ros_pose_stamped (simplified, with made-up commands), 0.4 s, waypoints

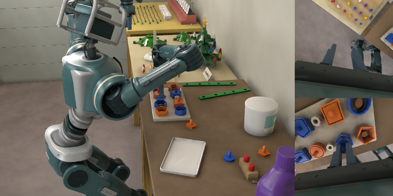R 337 -31 89, 1 -1 -100, -49 -87 0, 12. L 379 443 282, -1 0 -100, 0 -100 0, 40. Base. Camera -409 -1443 862, 39 81 -45, 90 -44 -1
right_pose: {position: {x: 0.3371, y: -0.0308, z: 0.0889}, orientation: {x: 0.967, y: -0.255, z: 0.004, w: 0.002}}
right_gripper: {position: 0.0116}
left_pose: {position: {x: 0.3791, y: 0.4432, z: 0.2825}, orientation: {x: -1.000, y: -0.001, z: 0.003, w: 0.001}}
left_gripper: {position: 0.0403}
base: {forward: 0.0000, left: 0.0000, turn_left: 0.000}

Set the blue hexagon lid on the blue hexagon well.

right_pose: {position: {x: 0.3341, y: -0.0297, z: 0.0751}, orientation: {x: 0.966, y: -0.260, z: -0.001, w: 0.001}}
right_gripper: {position: 0.0091}
left_pose: {position: {x: 0.3793, y: 0.4428, z: 0.2825}, orientation: {x: -1.000, y: 0.000, z: 0.003, w: 0.001}}
